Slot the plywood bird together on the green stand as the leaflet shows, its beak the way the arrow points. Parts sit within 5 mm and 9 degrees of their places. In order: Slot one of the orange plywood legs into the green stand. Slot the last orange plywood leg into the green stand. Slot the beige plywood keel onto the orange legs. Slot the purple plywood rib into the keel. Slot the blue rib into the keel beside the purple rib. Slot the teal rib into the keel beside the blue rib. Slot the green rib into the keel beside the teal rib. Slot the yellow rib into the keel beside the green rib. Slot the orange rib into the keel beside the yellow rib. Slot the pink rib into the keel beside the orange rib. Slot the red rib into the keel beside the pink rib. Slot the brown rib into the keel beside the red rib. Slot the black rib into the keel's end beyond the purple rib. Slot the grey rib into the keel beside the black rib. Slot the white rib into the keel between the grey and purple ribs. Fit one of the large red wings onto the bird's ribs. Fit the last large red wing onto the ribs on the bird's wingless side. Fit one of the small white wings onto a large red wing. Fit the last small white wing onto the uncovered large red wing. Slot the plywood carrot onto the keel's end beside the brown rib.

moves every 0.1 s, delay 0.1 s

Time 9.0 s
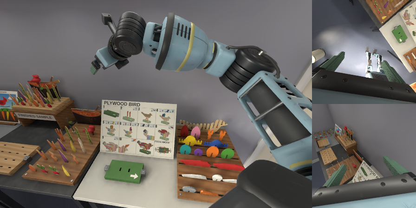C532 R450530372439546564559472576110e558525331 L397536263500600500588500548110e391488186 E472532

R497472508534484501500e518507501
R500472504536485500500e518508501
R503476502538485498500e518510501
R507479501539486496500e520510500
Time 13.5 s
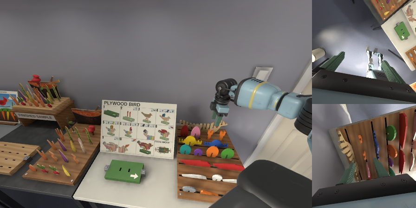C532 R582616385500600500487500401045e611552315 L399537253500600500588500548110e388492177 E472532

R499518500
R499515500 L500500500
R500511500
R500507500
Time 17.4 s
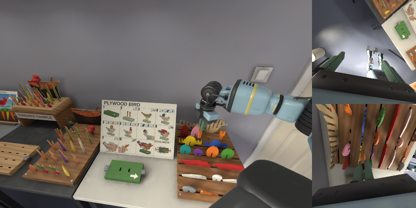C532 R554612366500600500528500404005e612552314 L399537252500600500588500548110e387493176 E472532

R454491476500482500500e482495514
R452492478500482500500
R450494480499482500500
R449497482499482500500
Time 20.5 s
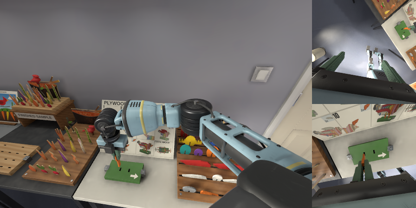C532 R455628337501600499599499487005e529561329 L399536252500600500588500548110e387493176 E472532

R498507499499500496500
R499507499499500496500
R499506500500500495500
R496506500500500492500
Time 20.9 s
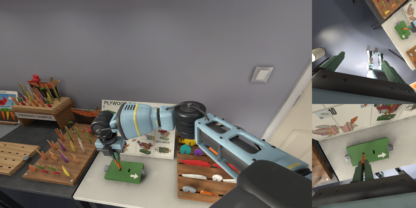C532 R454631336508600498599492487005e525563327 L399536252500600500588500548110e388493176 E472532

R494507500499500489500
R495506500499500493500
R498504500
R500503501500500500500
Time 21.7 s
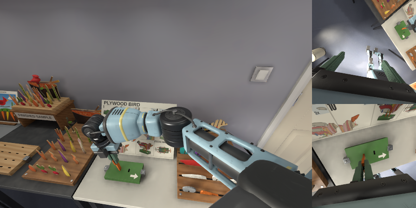C532 R452634337520598497597480488005e514564321 L399536252500600500588500548110e387493176 E472532

R504502500502500512500
R507502499502500515500
R507503499502500514500
R505503499501500508500
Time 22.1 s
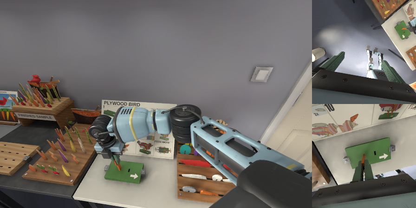C532 R453635336507600499599493487005e524565326 L399536252500600500588500548110e387493176 E472532

R502503500
R500503500
R500504500
R500504500
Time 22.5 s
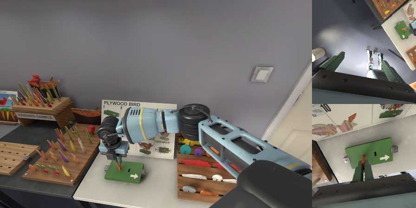C532 R455636336500600500599500487005e530566328 L399536252500600500588500548110e388493176 E472532

hold
hold
hold
R500501500500500500510
R500501500500500500504
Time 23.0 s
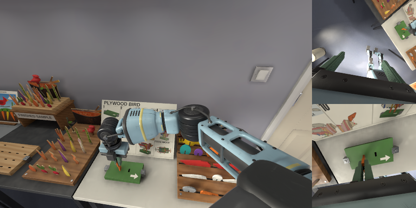C532 R455637336500600500599500487005e529566328 L399536252500600500588500548110e388493176 E472532

hold
hold
hold
hold
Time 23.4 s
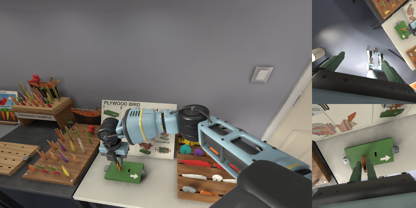C532 R455637336500600500599500487012e529566328 L399536252500600500588500548110e388493176 E472532

R501494500
R501485500
R500478500
R500475500
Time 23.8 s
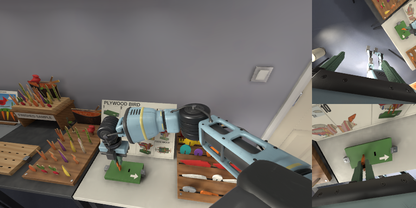C532 R455634336500600500599500487009e530565329 L399536252500600500588500548110e388493176 E472532

R508472502499503500500
R520470507500507500500
R534474512500511500500
R545481515500514500500e545486510
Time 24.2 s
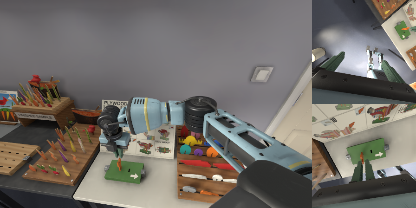C532 R459623337500600500598500483009e535559331 L399536252500600500588500548110e388493176 E472532

R552489517500516500519
R554494517499517500500
R554498518499517500500
R553499518500517500500
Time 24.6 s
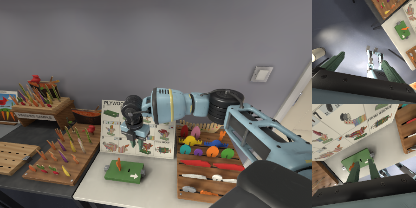C532 R480617344500600500592500460028e556555334 L399536252500600500588500548110e387493176 E472532

R553500517500517500500
R554500517500516500500
R554500518500516499500
R554500518499517499500e541495486
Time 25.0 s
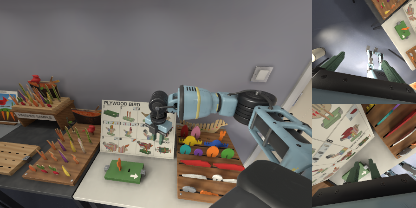C532 R504616352499600500579501439028e578555332 L399536252500600500588500548110e387493176 E472532

R553500517499517500500
R553499517500517500500
R554500517500517499500
R554499518500517499500
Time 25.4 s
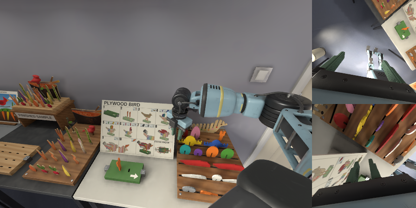C532 R527617360499600499561500420028e595554325 L399537252500600500588500548110e387493176 E472532

R554500518500517500500
R554499518500517500500
R553499517500517500500
R553500517500517500500
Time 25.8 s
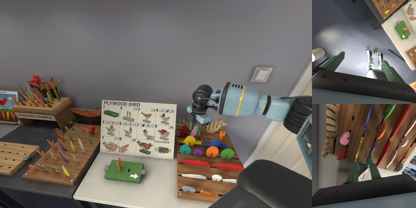C532 R550616368499600500538500408028e608553317 L399537252500600500588500548110e387493176 E472532

R554500517500517499500
R554500518500516499500
R552503518500516500500
R552508517500517500500
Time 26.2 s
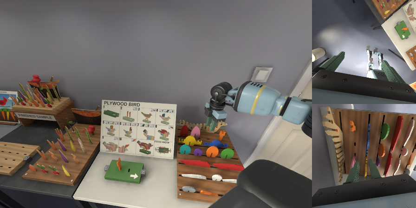C532 R574616375499600499514500401028e615553311 L399537252500600500588500548110e387493176 E472532

R547513515501515500500
R537518512501511500500
R525520508500508499500e497501504
R513519505500504499500
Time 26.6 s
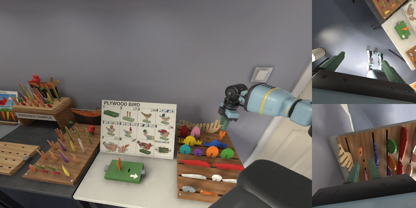C532 R594621382499600500492500400028e617554309 L399537252500600500588500548110e387493176 E472532

R504514502
R501510500
R500505500
R500502500500501500500
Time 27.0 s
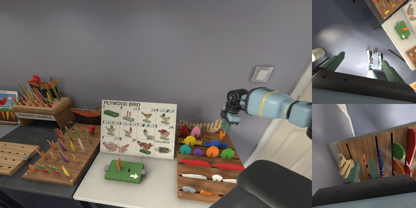C532 R598628383500600500488500401028e616554310 L399536252500600500588500548110e388493176 E472532

hold
R499500500500500500500
hold
R500500500
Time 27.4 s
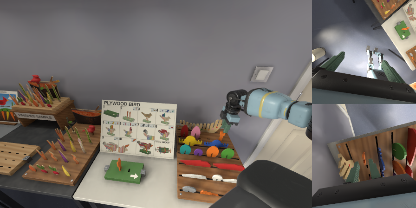C532 R597628383500600500487500401028e616554310 L399536252500600500588500548110e387493176 E472532

hold
hold
R500507500
R500513500
R500516499
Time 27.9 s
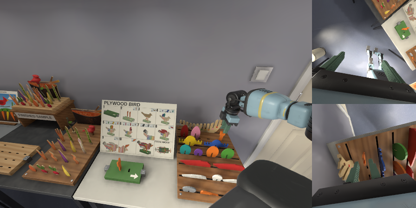C532 R597630383500600500488500401028e616555311 L399536252500600500588500548110e387493176 E472532

R500515500
R500512500500500499500
R500508500
R500505500
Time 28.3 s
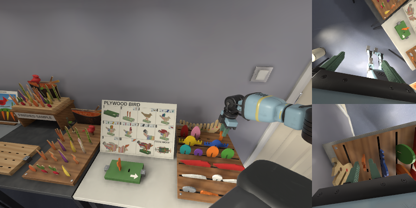C532 R597636383500600500488500401028e614556312 L399536252500600500588500548110e387493176 E472532

hold
hold
R500500500500500500472
hold
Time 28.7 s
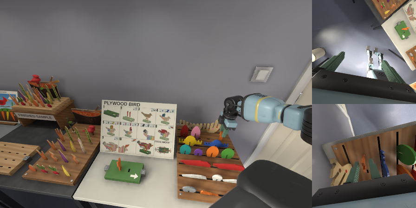C532 R597637383500600500488500401028e614557312 L399536252500600500588500548110e387493176 E472532

hold
hold
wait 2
R500499500
R500494500
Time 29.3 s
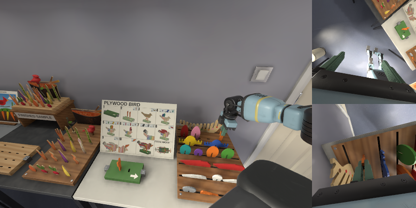C532 R597637383500600500488500401005e614557312 L399536252500600500588500548110e387493176 E472532

R500488500
R500485500
R499482499
R494474498500498500500
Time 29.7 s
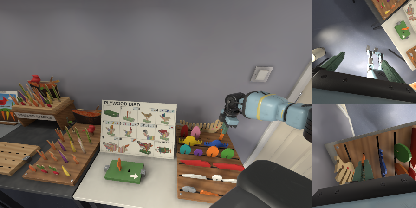C532 R597632383500600500487500401005e615556311 L399536252500600500588500548110e387493176 E472532

R487466496500495500500
R474466491500491500500
R462471486500487500500
R454480483500484500500
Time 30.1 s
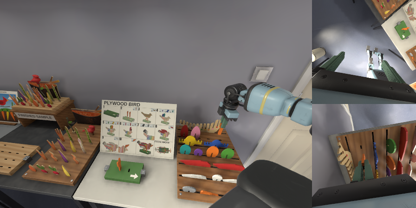C532 R589618380500600500498500400005e617553309 L399536252500600500588500548110e387493176 E472532

R450487482499483500500
R449493481499483500500
R448496482500482501500e489497511
R448498481500482501500
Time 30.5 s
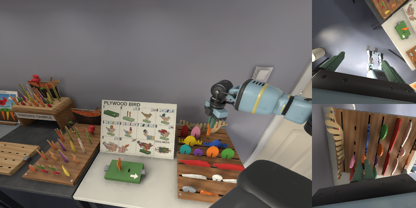C532 R567613372500600500523500403005e615552311 L399536252500600500588501548110e387493176 E472532

R448498481500482500500
R449499481499483500500
R448499482499483500500
R448498482500482500500
